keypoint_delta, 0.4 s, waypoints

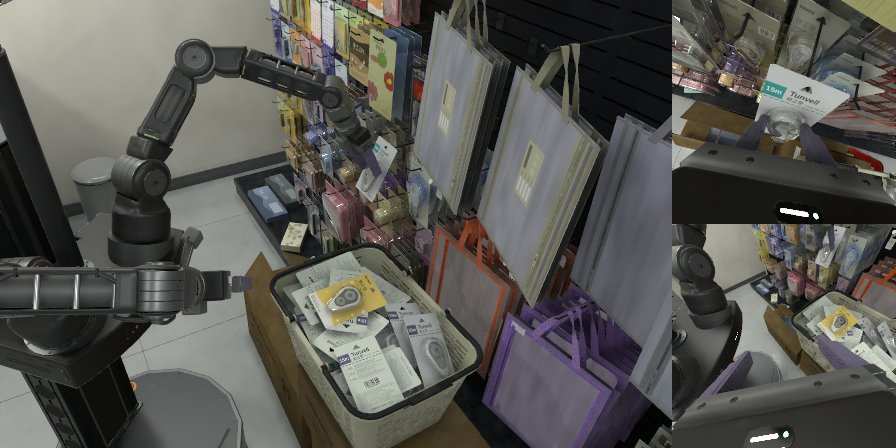R -219 695 722, 8 67 74, 100 -9 -2, 110. L 100 796 1302, 41 91 9, 52 -15 -84, 56. Camera 1843, 0 61 79, 100 -1 0

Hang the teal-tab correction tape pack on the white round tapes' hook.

R500500500 L513528508525481519535480510
